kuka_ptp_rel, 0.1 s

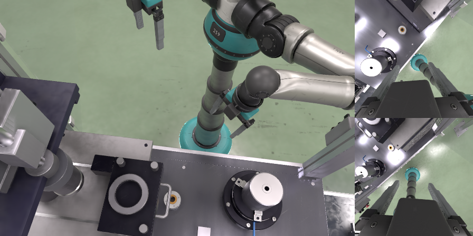R joints 123 15 -76 80 -60 115 -104, 339 -3 636, 0 0 -100, 0 -100 0, 80. L joints 7 104 11 132 -65 82 -135, 278 256 458, 12 -17 -98, 2 -99 17, 80. Torso joints 536. Camera 592 442 1150, -28 -36 -89, -79 61 0

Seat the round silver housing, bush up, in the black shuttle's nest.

R: PTP_REL {A1 0.09, A2 -0.05, A3 0.03, A4 -0.23, A5 0.02, A6 0.13, A7 -0.12}
L: PTP_REL {A1 3.36, A2 -2.12, A3 -6.54, A4 -0.21, A5 -4.17, A6 -2.06, A7 -0.56}
SET_torso({t1 -1.0})
